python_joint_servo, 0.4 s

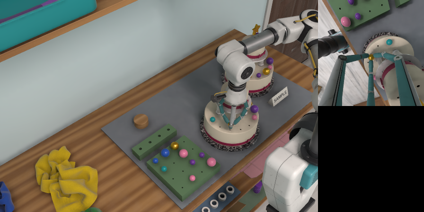R joints 110 46 -94 127 -79 92 -46, 357 -119 146, 4 -5 -100, 59 -80 6, 16, tips 0 -14 199, 13 8 199, -13 7 200. Torso joints 312. Camera -177 645 1158, 56 -44 -71, -65 -76 -4
arm.servo_j([1.922, 0.800, -1.647, 2.219, -1.383, 1.603, -0.798])
arm.gripper.move(0.016)
arm.move_thumb(0.000, -0.014, 0.199)
arm.move_index(0.013, 0.008, 0.199)
arm.move_middle(-0.013, 0.007, 0.200)
torso.move(0.312)

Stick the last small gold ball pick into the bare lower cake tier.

arm.servo_j([1.898, 0.801, -1.662, 2.227, -1.416, 1.585, -0.792])
arm.gripper.move(0.001)
arm.move_thumb(0.000, -0.010, 0.198)
arm.move_index(0.008, 0.004, 0.197)
arm.move_middle(-0.007, 0.004, 0.198)
